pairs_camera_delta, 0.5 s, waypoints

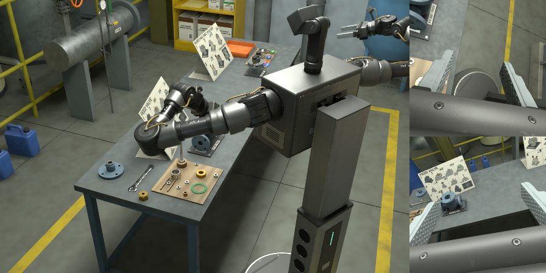R 651 -494 2055, -88 3 48, 41 -47 78, 110. L 45 -89 1909, 46 28 84, 88 -2 -47, 64. Base. Camera 2118, 0 -83 -55

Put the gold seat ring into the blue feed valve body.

R: position x=+0 y=+0 z=+0 | L: position x=-34 y=+121 z=+78 rotation rx=-9.5 ry=-32.5 rz=-7.1
